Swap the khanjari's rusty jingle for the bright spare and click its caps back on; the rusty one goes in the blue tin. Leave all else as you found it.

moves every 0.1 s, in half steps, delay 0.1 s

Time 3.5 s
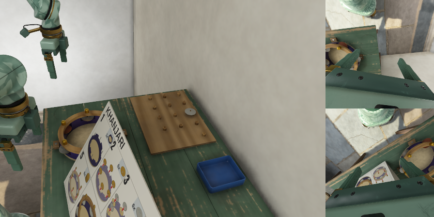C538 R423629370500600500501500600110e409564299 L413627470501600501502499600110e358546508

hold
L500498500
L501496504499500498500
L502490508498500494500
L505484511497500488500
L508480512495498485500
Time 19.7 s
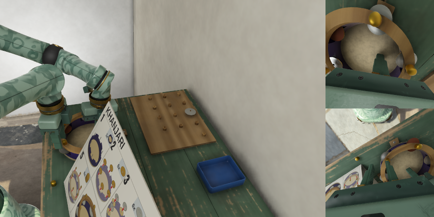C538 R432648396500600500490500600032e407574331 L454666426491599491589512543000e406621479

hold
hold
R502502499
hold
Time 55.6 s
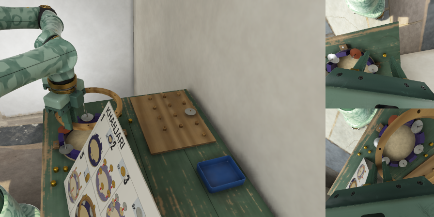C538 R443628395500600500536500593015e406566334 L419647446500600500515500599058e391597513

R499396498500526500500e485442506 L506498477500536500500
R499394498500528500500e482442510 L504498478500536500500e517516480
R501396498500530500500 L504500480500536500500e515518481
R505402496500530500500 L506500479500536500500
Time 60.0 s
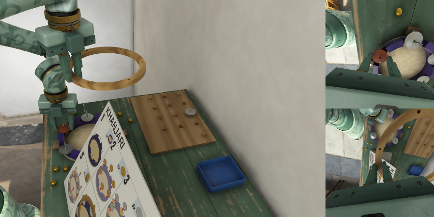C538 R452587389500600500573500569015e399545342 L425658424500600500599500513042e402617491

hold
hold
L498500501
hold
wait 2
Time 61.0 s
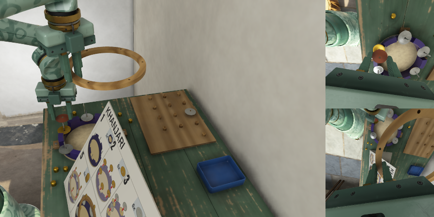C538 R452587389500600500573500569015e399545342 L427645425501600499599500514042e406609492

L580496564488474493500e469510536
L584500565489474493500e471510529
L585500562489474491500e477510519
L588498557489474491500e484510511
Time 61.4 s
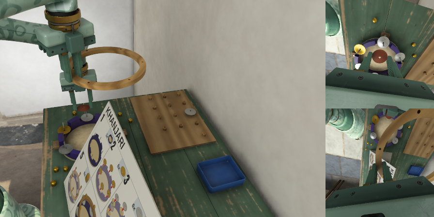C538 R452587389500600500573500569015e399545342 L441644436504600492595499530042e401609499

L593498552489472491500e496512499
L598498542489472491500
L603498530488472489500
L604496521488472489500
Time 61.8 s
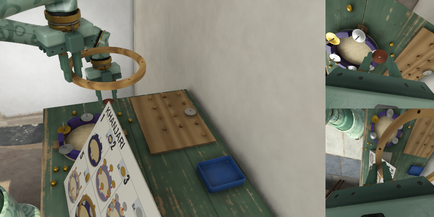C538 R452587389500600500573500569015e399545342 L463644448512598484586498550042e400611499

L605496510488474489500
L607498502488472489500
L606498498488470489500
L603498496488470489500
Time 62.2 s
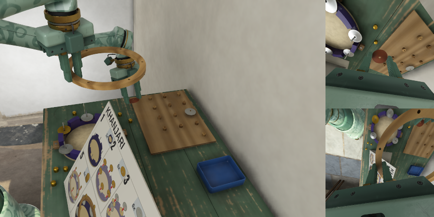C538 R452587389500600500573500569015e399545342 L482644450519596479576498564042e407611489

L594508495488474489500
L578518496491478490500
L546512499
L518502499
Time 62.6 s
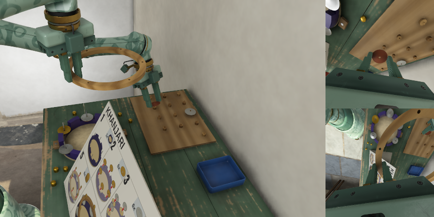C538 R452587389500600500573500569015e399545342 L503647449529592475562501578042e415606476

L502498499501498498500
hold
hold
hold
B501500499
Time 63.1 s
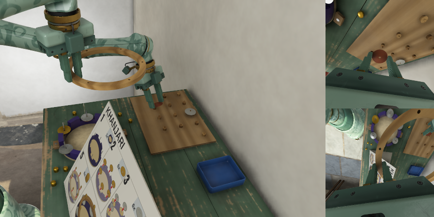C538 R452587389500600500573500569015e399545342 L504647449531592476561500579042e416606474

B503499498
B506499496
R499500498 B508499494
B511498492
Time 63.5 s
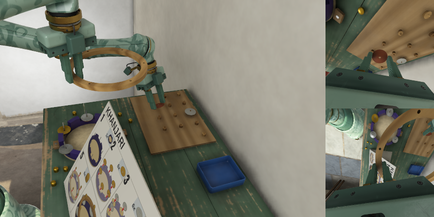C538 R454587388500600500573500568015e400545341 L506647447530592476562500578042e417606473

B513497491
B514497490
B516497488
B518496487
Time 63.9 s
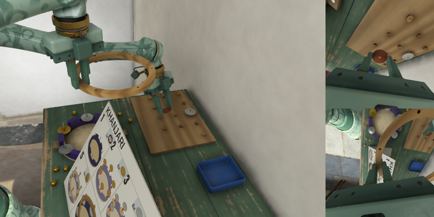C538 R459587382500600500575500566015e403545337 L513647440530592475564500577042e424606469

B520496486
B521496485
B522496484
B523495484
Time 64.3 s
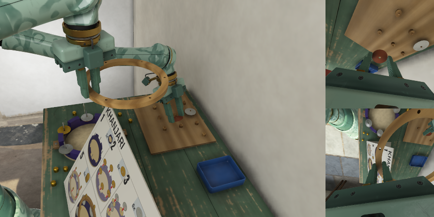C538 R465587374500600500577500563015e409545331 L521647430529592474567500574042e435606461

B523495484
B524495484
B523496483
B523496483
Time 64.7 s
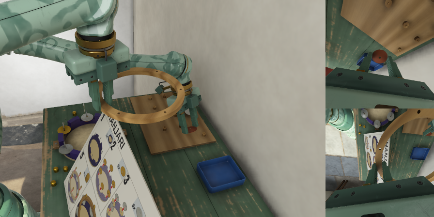C538 R475587363500600500581500559015e415545323 L533647415527592472571500571042e448606453

B523495484
B522495485
B521496485
B520496486
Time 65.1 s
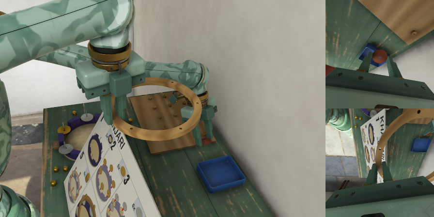C538 R482587352500600500583500555015e421545316 L543647402526592471574500567042e460606443

B518496487
B516497488
B515498489
B513498491
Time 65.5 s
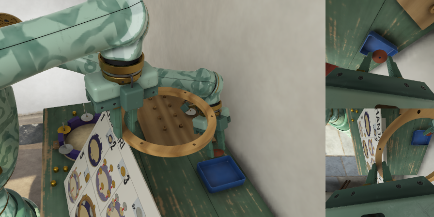C538 R487587344500600500585500552015e425545309 L551647391525592470577500564042e469606435

B510498493
B508498495
B505499496
B503499498
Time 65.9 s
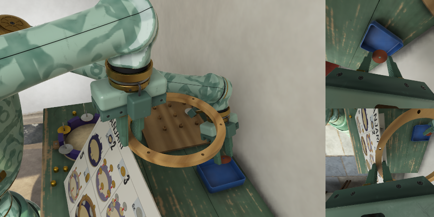C538 R490587340500600500586500550015e428545305 L554647386524592470578500563042e474606430

hold
hold
hold
L493526498
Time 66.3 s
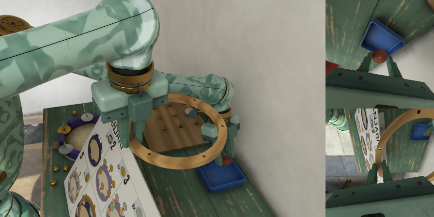C538 R491587339500600500587500550015e428545305 L555647385524592470578500563042e475606429

L491554497
L493568496
L496564499
L498544499
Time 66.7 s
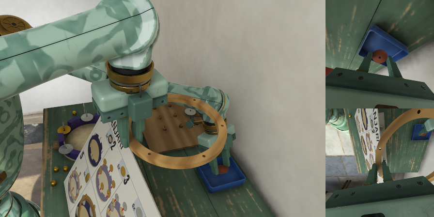C538 R491587339500600500587500550015e428545305 L554658384524592470578501563042e474609429

L498520501
L498506501
hold
hold
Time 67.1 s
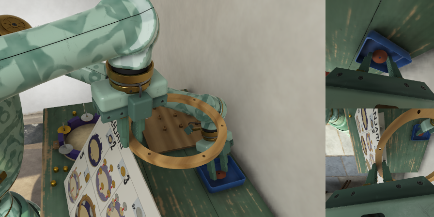C538 R491587339500600500587500550015e428545305 L553663384524592470578500563042e473612428

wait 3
L500496500
hold
hold
L498498501
hold
L498498501500500500510
L498498501500500500509
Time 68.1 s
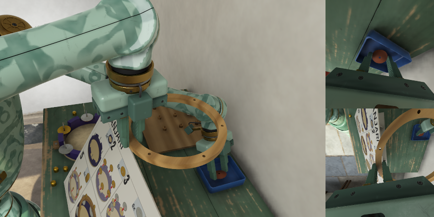C538 R491587339500600500587500550015e428545305 L554663384524592470578500563042e473611428

hold
hold
L500492500
L500456500
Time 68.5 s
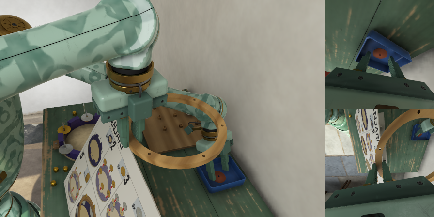C538 R491587339500600500587500550015e428545305 L553662384524592470578500563051e473611428

L498422507500498500511
L488438543503492503500
L478478580505486509500
L473500600507482510500
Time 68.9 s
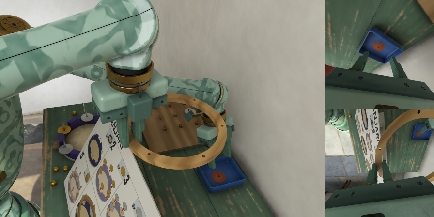C538 R491587339500600500587500550015e428545305 L553652387524593471576500565062e473609433

L473502606507480510500
L472502602507480510500
L473502604507480510500
L473502604507480510500
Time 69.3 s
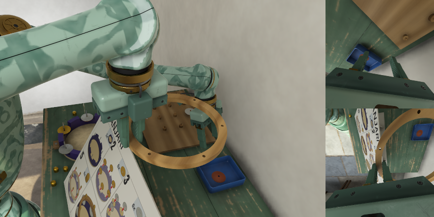C538 R491587339500600500587500550015e428545305 L547652411521596480565501576062e469611447

L473504604507480510500
L474504602507480510500
L474502602507480510500
L474500602507480510500
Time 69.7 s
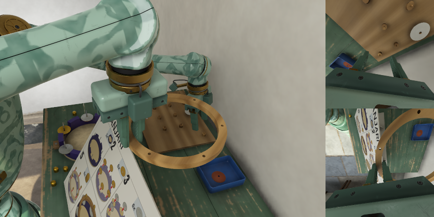C538 R491587339500600500587500550015e428545305 L542653433517598488553501585062e464610460

L473502600507480510500
L474508595507480510500
L476512587507480510500
L485510555
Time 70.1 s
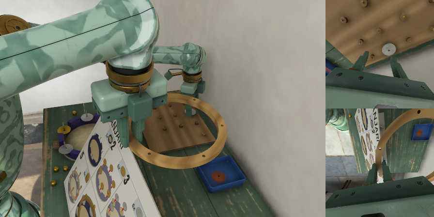C538 R491587339500600500587500550015e428545305 L537654454511599495539500592062e460607469

L495502518
hold
hold
hold
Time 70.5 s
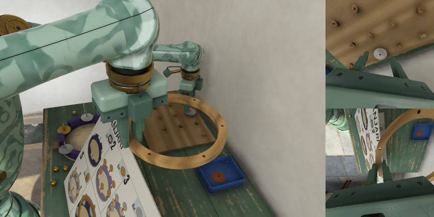C538 R491587339500600500587500550015e428545305 L536655459509599496536500593062e459606471

hold
hold
L504516501
L511532501
L508532500
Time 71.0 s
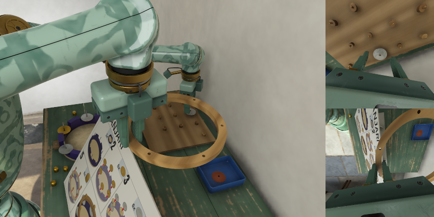C538 R491587339500600500587500550015e428545305 L536657459509599496536500593062e459607471

L502520499
L498510501
hold
hold
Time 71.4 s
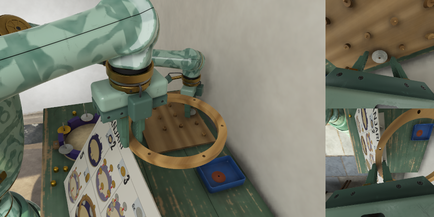C538 R491587339500600500587500550015e428545305 L537661459509599496536500593062e460609469

L500498500500498500471
hold
L498498499500500500500
hold
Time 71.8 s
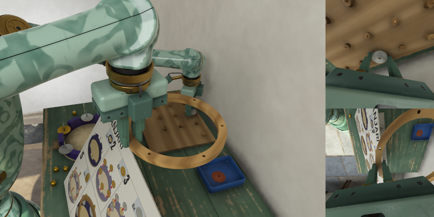C538 R491587339500600500587500550015e428545305 L537661459509599496536500593042e460609469

hold
L500494500
L500488500
L498476501
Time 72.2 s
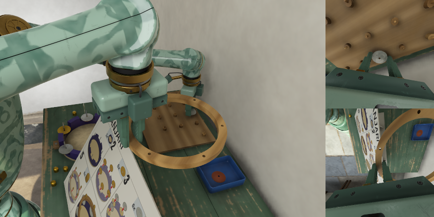C538 R491587339500600500587500550015e428545305 L537661459509599496536500593042e460609469

L498470501
L500478500
hold
hold
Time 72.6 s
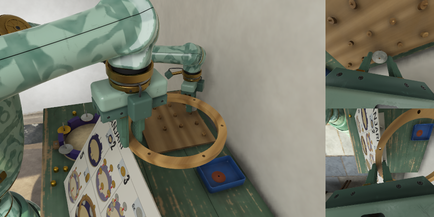C538 R491587339500600500587500550015e428545305 L537656459510599496536500593042e460607470

hold
L492472494500516500500
L483446486500532500500
L471450473500538500500
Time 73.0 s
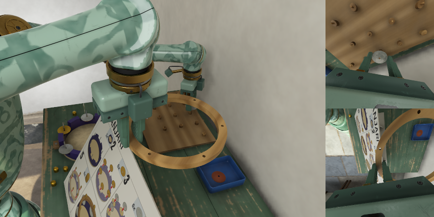C538 R491587339500600500587500550015e428545305 L536653458509599496543500590042e460606470

L461472460501538502500
L452484450501538502500
L446486445498538501500
L444488444498540501500
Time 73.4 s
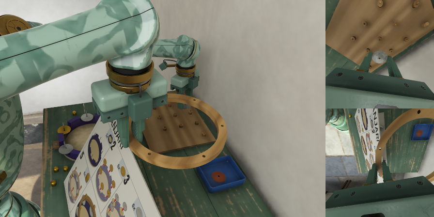C538 R491587339500600500587500550015e428545305 L528647449508599494566499575042e456605475

L444488444499540502500
L444488444499538502500
L444488444499538502500
L444488444499540502500
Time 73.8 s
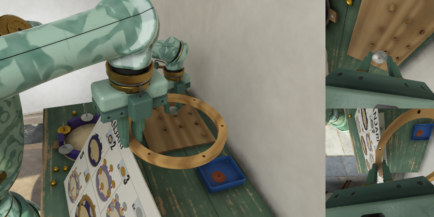C538 R491587339500600500587500550015e428545305 L517645438506599492584499554042e453604479

L444488444499540502500
L444488444500540500500
L444488444500538500500
L444488444499538502500
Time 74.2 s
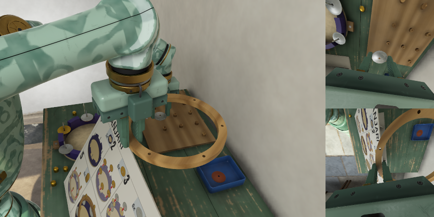C538 R491587339500600500587500550015e428545305 L507642427504600491595499531042e452603480

L444486444499540502500
L444486446500540500500
L444488444500538500500
L444488446499538502500
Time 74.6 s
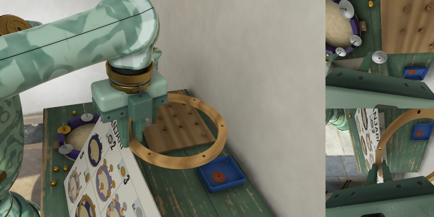C538 R491587339500600500587500550015e428545305 L494640414501600491600499499042e454603478

L450488450499536502500e518512476
L467492468500524500500
L486496488500508500500
hold
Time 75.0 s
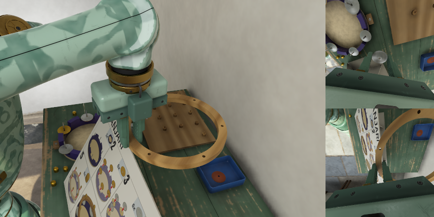C538 R491587339500600500587500550015e428545305 L486638406498600491598500479042e457605474

hold
L500500500
hold
B498501504
B492505516
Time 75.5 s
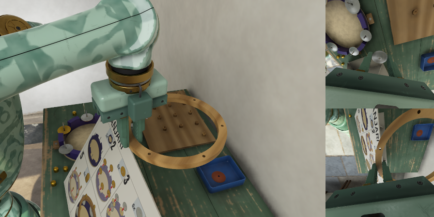C538 R491587339500600500586500550015e428545305 L485638406498600490598500479042e457605474

B483510533
B474515550
B469517560
B465519567
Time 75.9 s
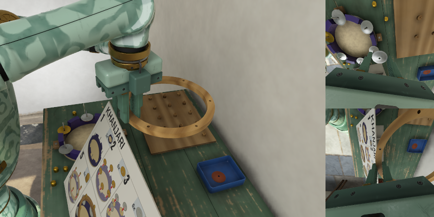C538 R488587361500600500580500560015e429545316 L475638427499600490600500490042e443605487

B465519566
B468518561
B474515551
B482510535
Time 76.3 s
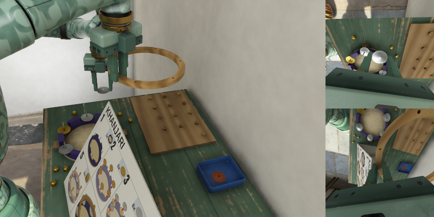C538 R477587396500600500568500573015e428545342 L453638458501599490600500509042e409605512

B490505518
hold
hold
hold
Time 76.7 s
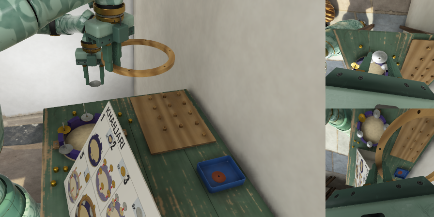C538 R474587404500600500564500577015e426545350 L446638465502599490599500514042e396605519

hold
hold
hold
hold
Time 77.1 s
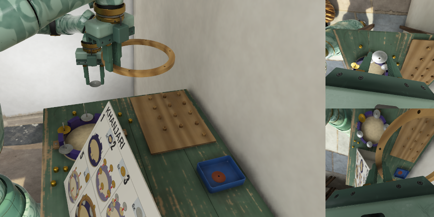C538 R474587404500600500564500577015e426545350 L446638465501599490599500513042e396605519

hold
hold
L483498465
L467498431
L460498416
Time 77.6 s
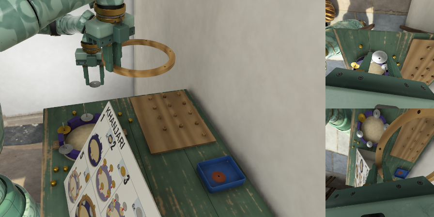C538 R474587404500600500564500576015e426545350 L445638462501599490599500514042e398605519

L459500418
L459500418e545512462
L459498418e549512454
L461498418
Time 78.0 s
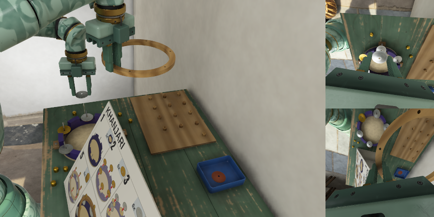C538 R474587404500600500564500576015e426545350 L437638445502600491599499514042e406607512

L461498418
L460498416
L463498423498502501500
L475498451
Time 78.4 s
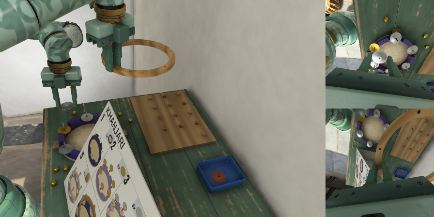C538 R474587404500600500564500576015e426545350 L429638427502600491599499514042e418607500

hold
L498500501
hold
hold
